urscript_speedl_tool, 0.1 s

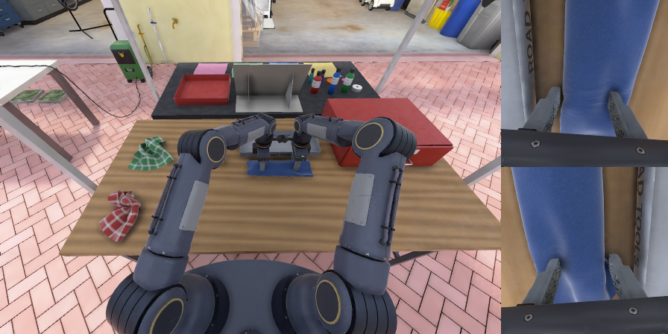R 206 663 550, 0 100 0, -1 0 100, 56. L 53 663 548, 0 100 0, 0 0 -100, 55. Base. Head 0 52. Camera 693, 0 79 62, 100 0 0

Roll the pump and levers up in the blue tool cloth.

speedl(in_tool([-0.007, -0.001, 0.031, 0.00, 0.00, 0.00]), a=5) # right
rq_move(126) # right
speedl(in_tool([-0.003, 0.000, 0.022, 0.00, 0.00, 0.00]), a=5) # left
rq_move(127) # left
set_base([0.000, 0.000, 0.00])
set_head([0.00, 0.00])
